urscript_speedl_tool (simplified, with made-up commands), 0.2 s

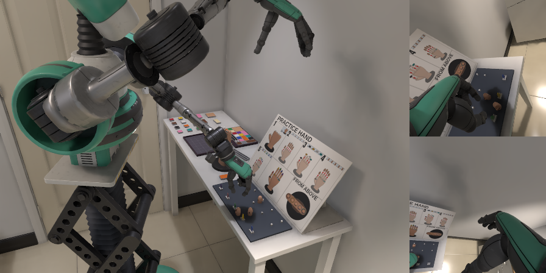R 196 162 776, 0 100 0, 100 0 -5, 96, tips 15 -12 123, 21 106 124, 4 106 125, -13 107 122, -28 104 102. L 132 692 875, -2 100 -1, -93 -1 37, 13, tips 15 -27 124, 15 -67 125, 6 -43 74, -10 -40 66, -21 -39 59. Base. Camera 792, 1 47 88, 100 -1 0

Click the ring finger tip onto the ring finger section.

right: speedl(in_tool([0.000, 0.000, 0.000, 0.00, 0.00, 0.00]), a=5)
right: rq_move(0)
right: set_thumb([0.000, 0.000, 0.000])
right: set_index([0.000, 0.000, 0.000])
right: set_middle([0.000, 0.000, 0.000])
right: set_ring([0.000, 0.000, 0.000])
right: set_little([0.000, 0.000, 0.000])
left: speedl(in_tool([0.053, -0.024, 0.116, 0.01, 0.01, -0.47]), a=5)
left: rq_move(221)
left: set_thumb([0.000, 0.000, 0.000])
left: set_index([0.000, 0.000, 0.000])
left: set_middle([0.000, 0.000, 0.000])
left: set_ring([0.000, 0.000, 0.000])
left: set_little([0.000, 0.000, 0.000])
set_base([0.000, 0.000, 0.00])
